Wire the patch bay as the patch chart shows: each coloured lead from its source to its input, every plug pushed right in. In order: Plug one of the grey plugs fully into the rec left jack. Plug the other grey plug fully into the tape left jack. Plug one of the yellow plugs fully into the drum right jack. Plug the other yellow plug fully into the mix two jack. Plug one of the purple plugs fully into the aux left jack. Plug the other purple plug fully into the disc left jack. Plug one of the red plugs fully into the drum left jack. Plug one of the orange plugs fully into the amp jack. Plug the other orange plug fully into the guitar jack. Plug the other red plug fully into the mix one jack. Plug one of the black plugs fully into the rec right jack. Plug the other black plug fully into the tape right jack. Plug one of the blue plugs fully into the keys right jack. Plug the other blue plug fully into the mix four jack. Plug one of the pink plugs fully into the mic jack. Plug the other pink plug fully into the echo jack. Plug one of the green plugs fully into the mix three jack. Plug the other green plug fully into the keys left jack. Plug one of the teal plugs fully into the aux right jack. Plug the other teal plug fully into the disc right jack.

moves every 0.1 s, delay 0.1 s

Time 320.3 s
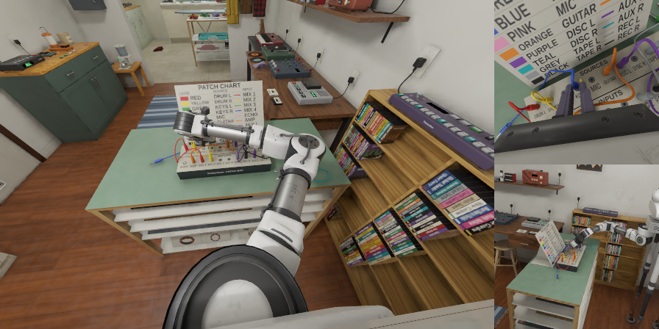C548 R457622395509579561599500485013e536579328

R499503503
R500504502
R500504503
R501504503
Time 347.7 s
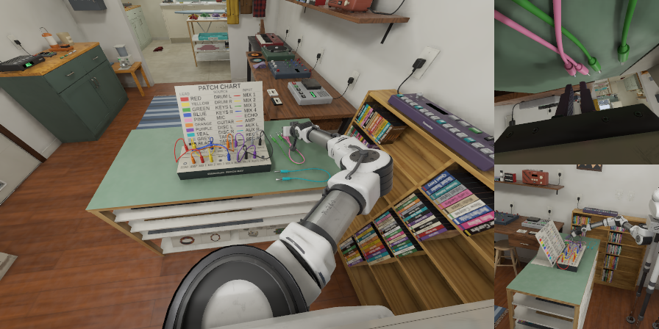C548 R556643439494560579400500492014e561576309

R499514507e496527504
R501511504e500527498
R502507501e501517498
R500504500
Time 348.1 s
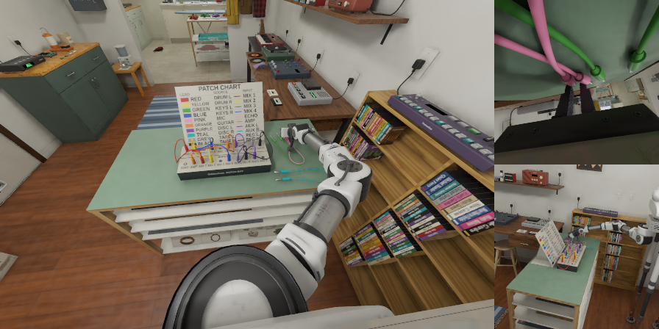C548 R556648442494561579400500493014e560585310

hold
hold
R499503500499500500487
hold
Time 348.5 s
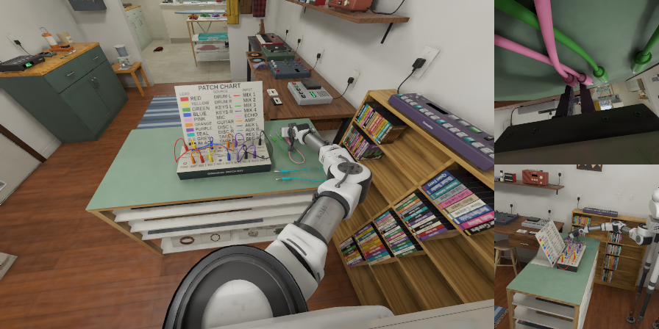C548 R556647442495561579400500493014e560585310

hold
hold
hold
hold
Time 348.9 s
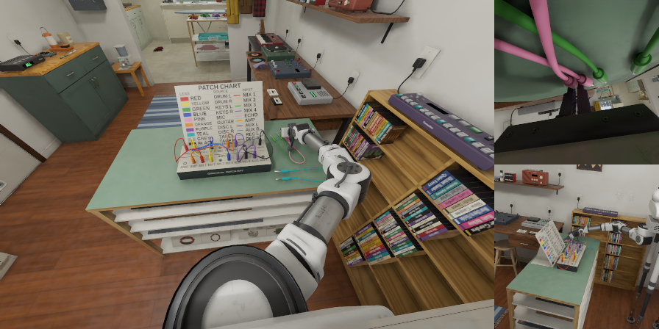C548 R556648442495561579400500493005e560585310

hold
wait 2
R503501503500505500500
R506500506500509500500
R507500509500509500500
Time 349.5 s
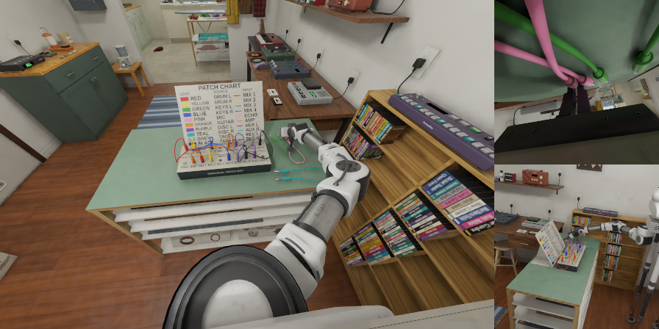C548 R556648443498561579400500497005e560585310

R508500510500507500500
R508500510500505500500
R507500510500504500521
R503500507500503500500
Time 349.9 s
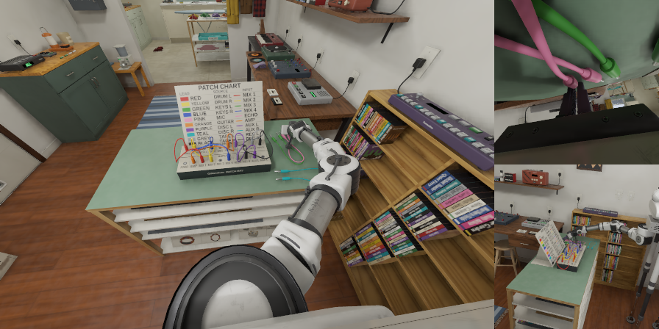C548 R560648447505561579400500507005e555584315

R501500502
hold
hold
hold
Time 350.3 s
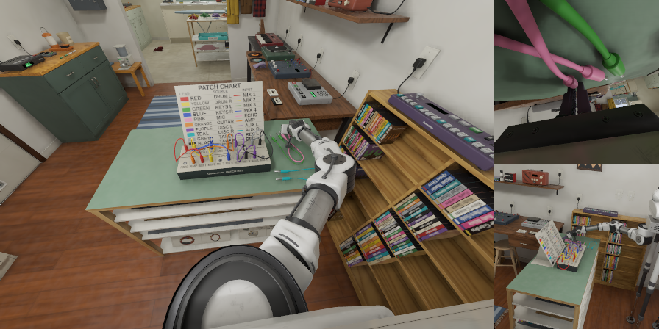C548 R560648448507561579400500508005e554584316

hold
hold
hold
hold
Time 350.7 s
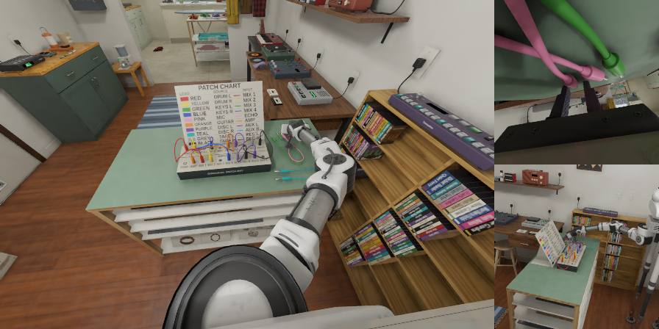C548 R560648448507561579400500508026e554584316

hold
R500499496
R499496490
R499492482
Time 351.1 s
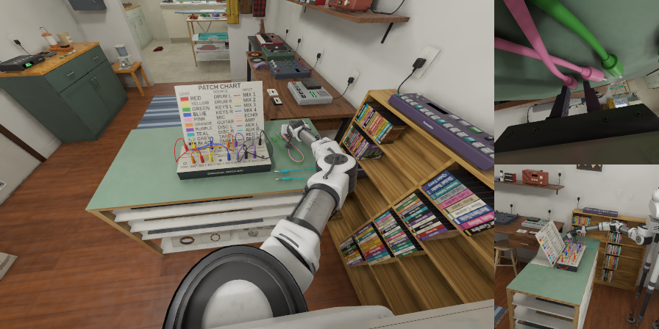C548 R560647446507561579400500508026e556582314

R499489475
R499489470e523480477
R498488469
R497488470
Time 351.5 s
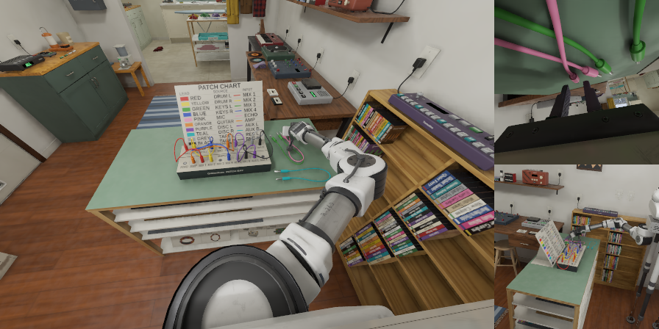C548 R559643436507561579400500509026e563576307

R497488472
R498491478
R499494486
R499498494
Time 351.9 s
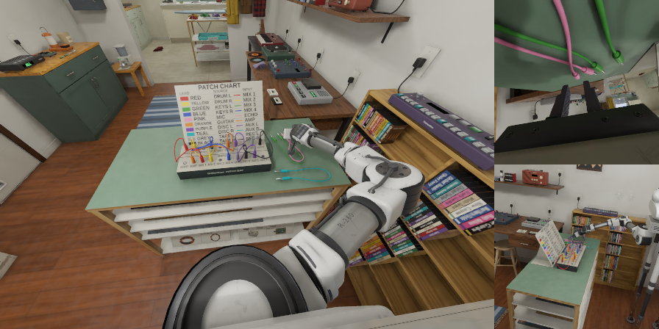C548 R558638425507561579400500508026e571571296

hold
hold
hold
R501502503500499500494
R501505508
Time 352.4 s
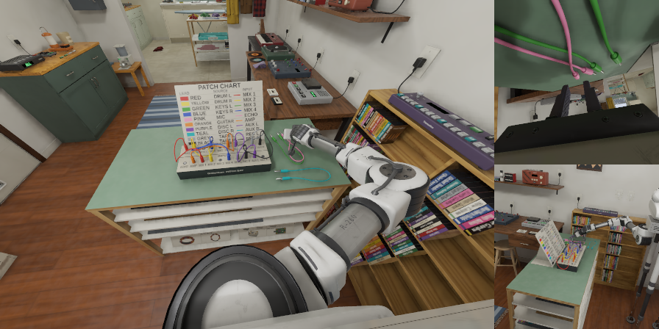C548 R558638424506561579400500508026e571571295

R502509514501499500500
R501513518
R502516518501499500500
R501516516
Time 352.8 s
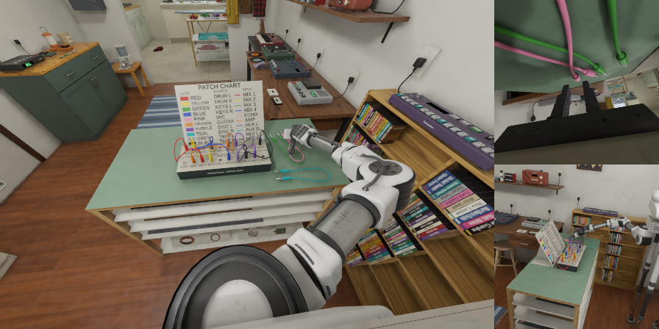C548 R559641430505561579400500507020e569573300

R501513512
R500510508
R500507505
R500504502
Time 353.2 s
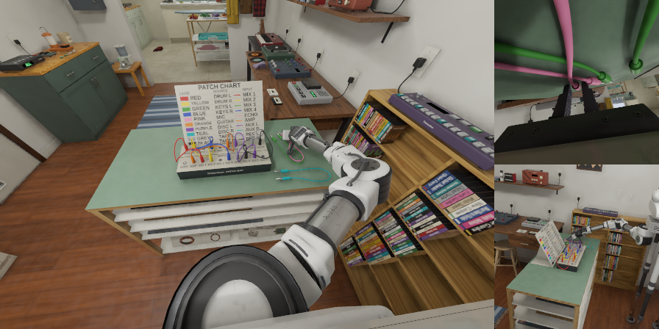C548 R559647435505560580400500506020e564578306

hold
R500503501
hold
R500503501500500500480
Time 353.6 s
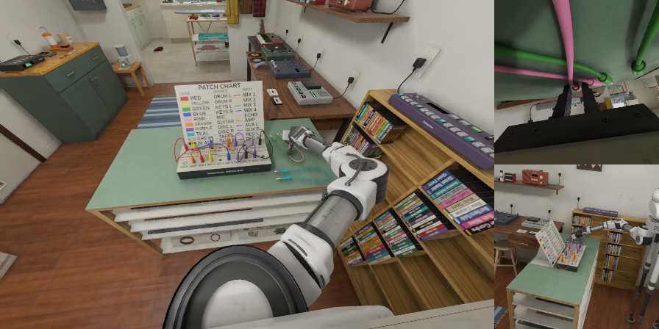C548 R559647435505560580400500506020e564578306

hold
hold
hold
hold
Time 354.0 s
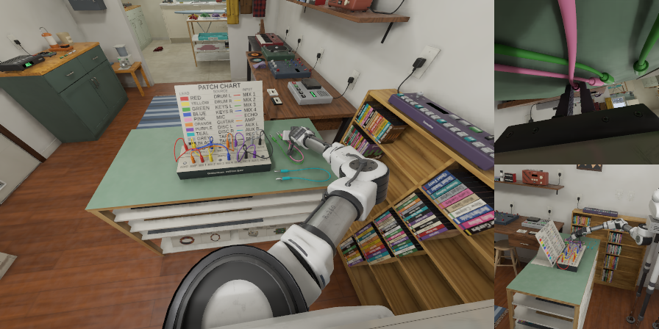C548 R560647435505560580400500506013e564578306

hold
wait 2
R498498501
R498491501
R500475500
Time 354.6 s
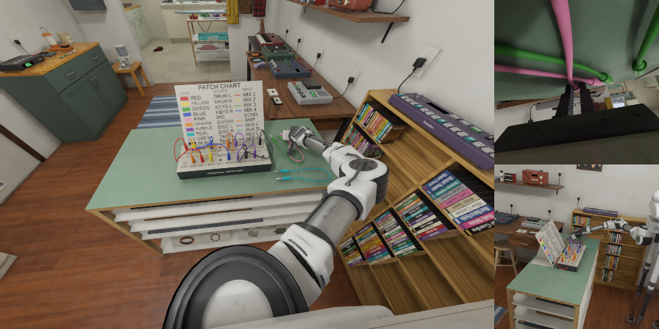C548 R559646436505560580400500506013e564577305

R501460498
R501448496
R502441496500501500500
R502436496e500458489
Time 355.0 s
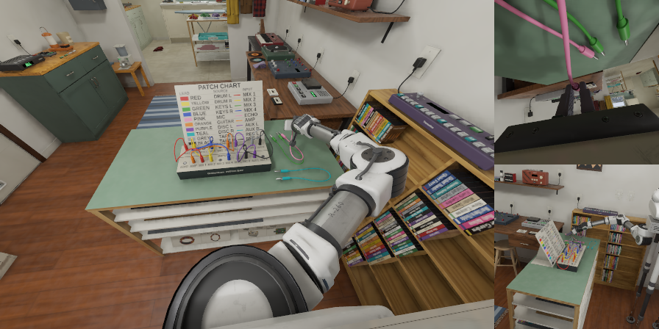C548 R560626434506560580400500507013e566563302

R501435495500501500500e498460489
R501435495499501500500e497464488
R500437494498503500500e499476489
R497436493496505500500e500487494
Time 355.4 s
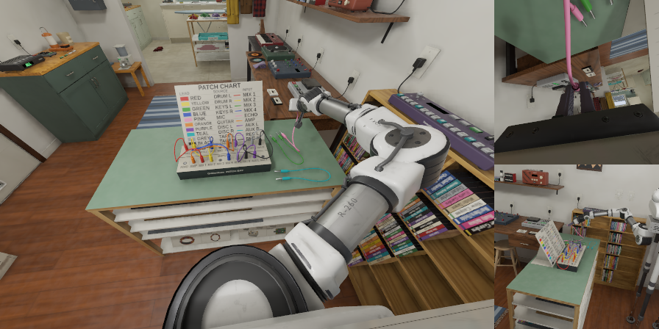C548 R560602433507560579400500509013e565551298

R495437491494507501500e499494498
R494436490492510501500e493494505
R493436488491512501500e487493513
R492436488490513502500e479490520
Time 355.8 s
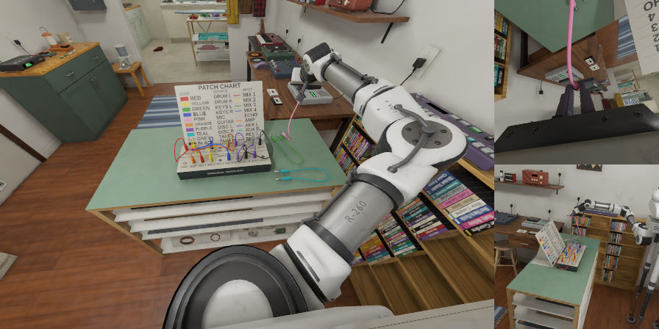C548 R558575428515568572402500520013e564547297

R492437488490513503500e472487526
R492439488490512503500e466486527
R493444489491512503500e460483527
R495458492493509502500e463485522
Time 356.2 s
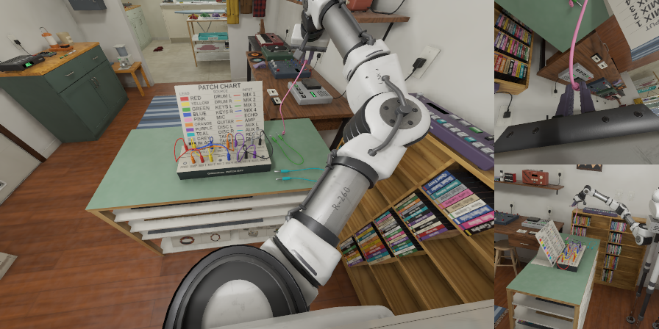C548 R555549423522578558407499537013e554542306

R496473495495506501500
R499487497
hold
R501500500500501500500
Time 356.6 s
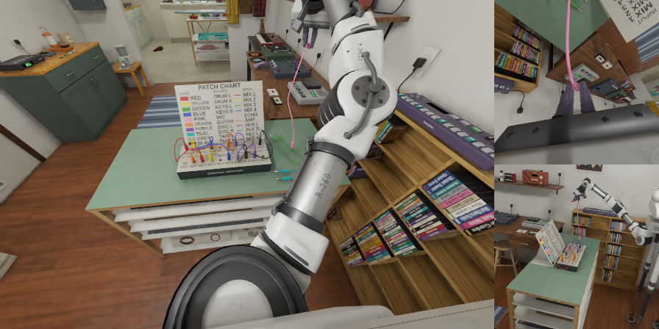C548 R553539421525582552410500543013e542536313

hold
hold
hold
hold
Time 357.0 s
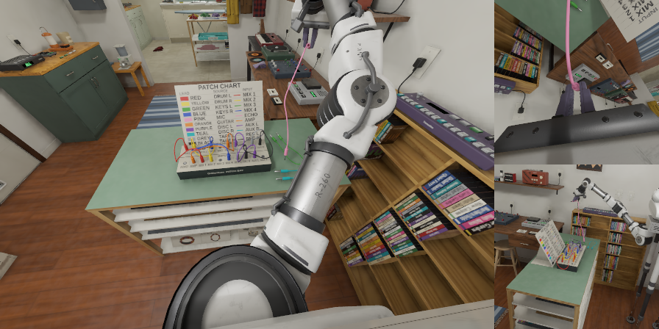C548 R553539421525582552410500544013e542536313

hold
hold
hold
hold
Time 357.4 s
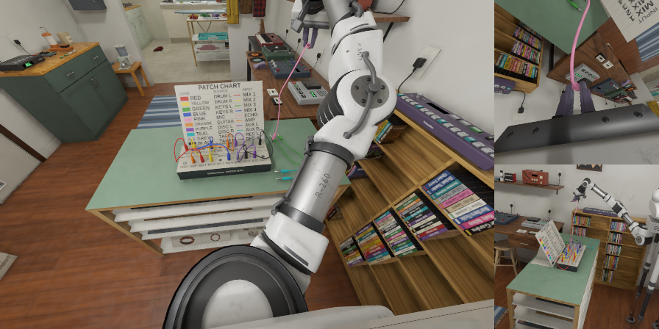C548 R553539421525582552410500544013e542536313

hold
hold
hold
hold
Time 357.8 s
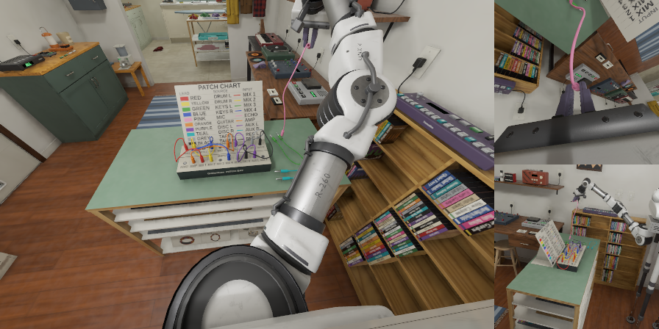C548 R553539421525582552410500544013e542536313

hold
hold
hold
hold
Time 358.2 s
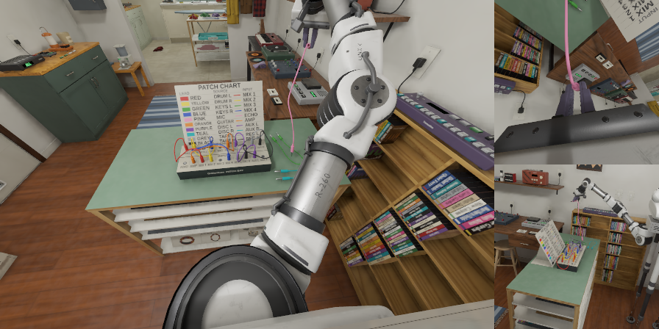C548 R553539421525582552410500544013e542536313

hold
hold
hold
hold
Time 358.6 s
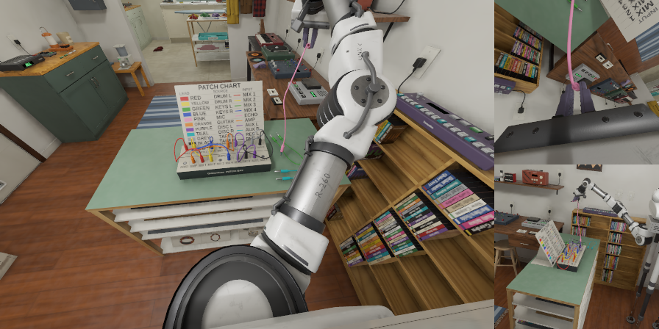C548 R553539421525582552410500544013e542536313

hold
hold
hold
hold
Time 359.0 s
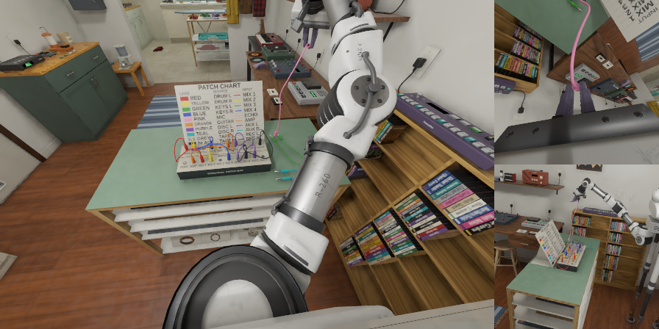C548 R553539421525582552410500544013e542536313

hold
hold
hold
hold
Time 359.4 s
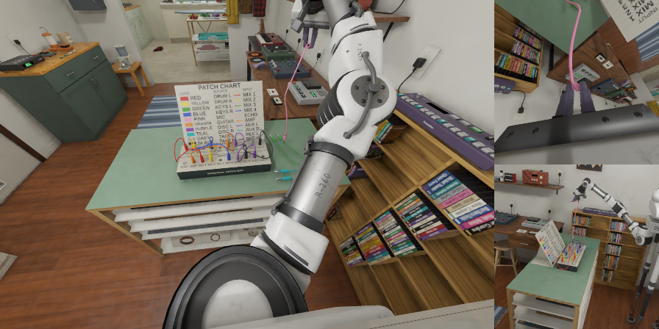C548 R553539421525582552410500544013e542536313

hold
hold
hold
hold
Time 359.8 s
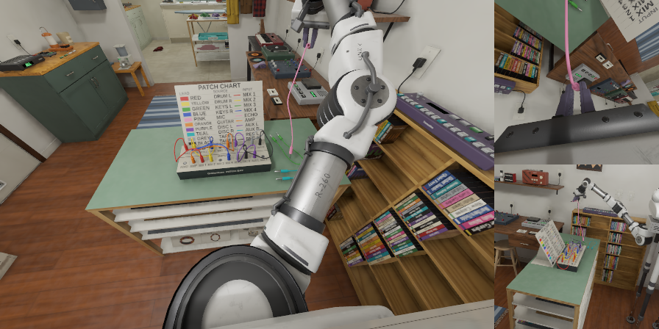C548 R553539421525582552410500544013e542536313

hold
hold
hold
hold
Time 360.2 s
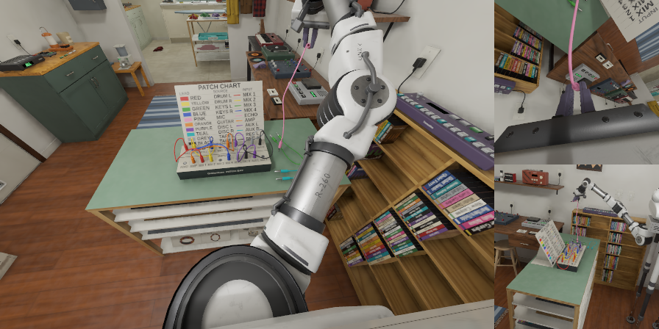C548 R553539421525582552410500544013e542536313

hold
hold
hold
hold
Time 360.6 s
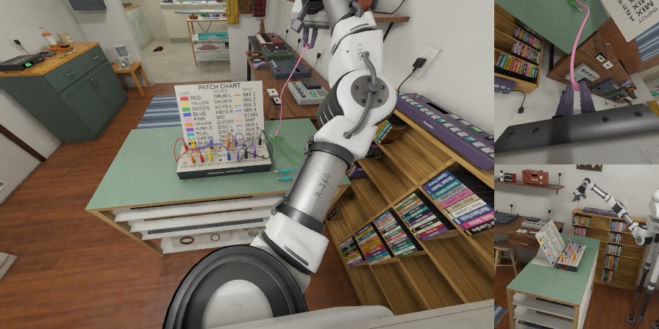C548 R553539421525582552410500544013e542536313

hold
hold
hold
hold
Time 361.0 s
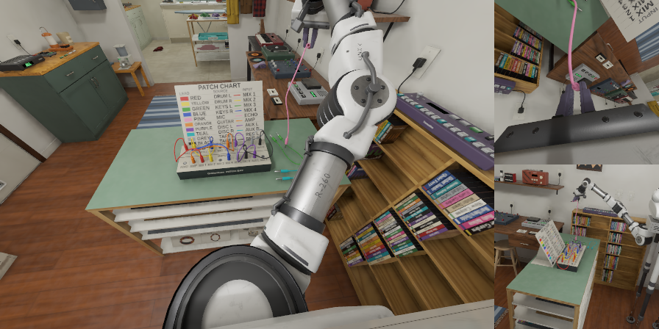C548 R553539421525582552410500544013e542536313

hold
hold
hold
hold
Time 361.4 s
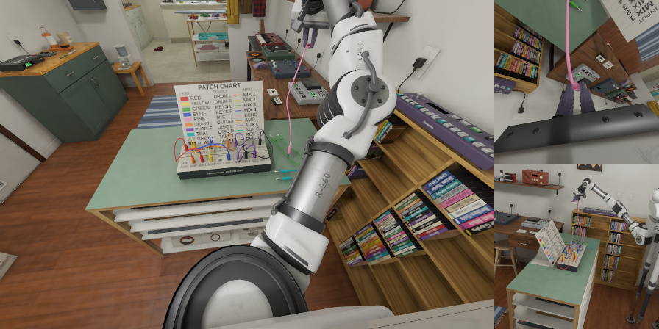C548 R553539421525582552410500544013e542536313

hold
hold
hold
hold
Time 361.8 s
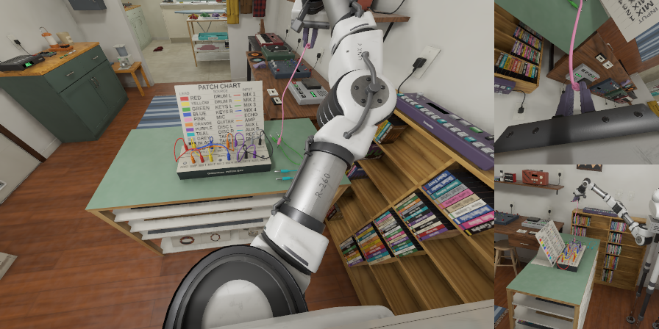C548 R553539421525582552410500544013e542536313

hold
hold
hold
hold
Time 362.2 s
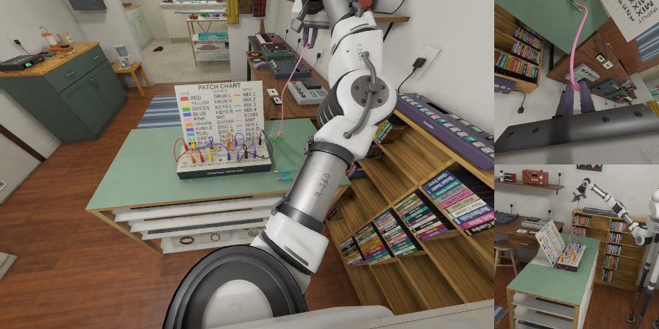C548 R553539421525582552410500544013e542536313

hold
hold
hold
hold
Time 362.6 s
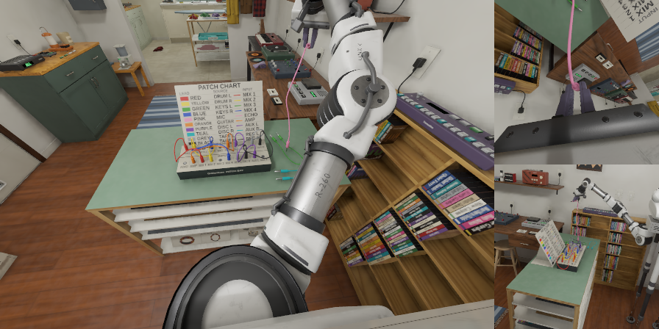C548 R553539421525582552410500544013e542536313

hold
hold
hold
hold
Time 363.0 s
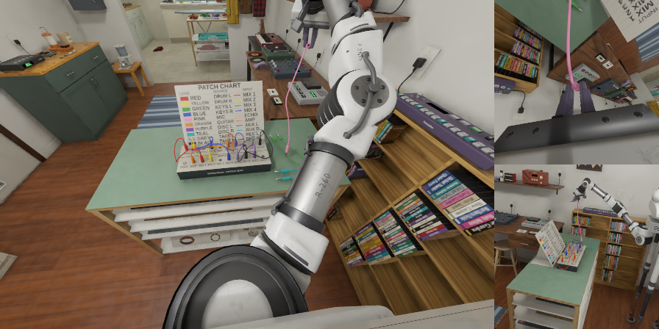C548 R553539421525582552410500544013e542536313

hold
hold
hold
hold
